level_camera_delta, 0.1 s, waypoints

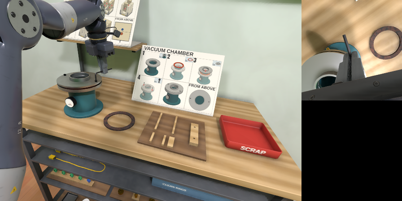R -182 221 639, 8 99 11, 85 -1 -53, 4. Base. Camera 405, 4 48 88, 100 -8 0

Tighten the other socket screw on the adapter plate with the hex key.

R502502499500504500496 B500500500
